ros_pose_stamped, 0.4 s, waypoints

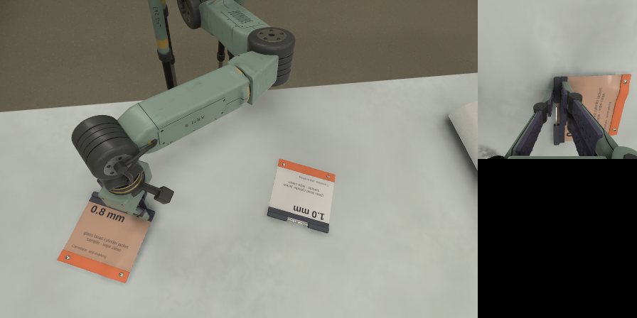R 779 -203 24, 13 -4 -99, 88 -45 14, 12. Camera 929 -72 626, -36 16 -92, 17 98 10
pose: {position: {x: 0.7788, y: -0.2028, z: 0.0242}, orientation: {x: 0.850, y: 0.522, z: 0.044, w: 0.053}}
gripper: {position: 0.0124}

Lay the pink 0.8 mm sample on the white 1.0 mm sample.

pose: {position: {x: 0.7753, y: -0.1774, z: 0.1071}, orientation: {x: 0.826, y: 0.524, z: 0.115, w: 0.172}}
gripper: {position: 0.0003}
